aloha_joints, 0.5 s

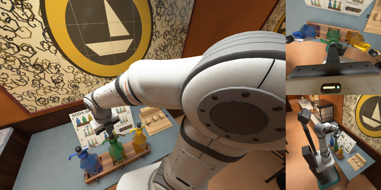R joints -39 -5 131 0 53 16, 314 205 1096, 1 0 -100, 40 -92 0, 0. Torso joints 538. Base. Camera 5 126 1578, 73 -21 -65, -28 -96 0
[-0.683, -0.081, 2.289, -0.007, 0.927, 0.272, 0.00, 0.538, 0.000, 0.000, 0.000]

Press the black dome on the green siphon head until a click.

[-0.682, -0.063, 2.303, -0.007, 0.896, 0.273, 0.00, 0.538, 0.000, 0.000, 0.000]
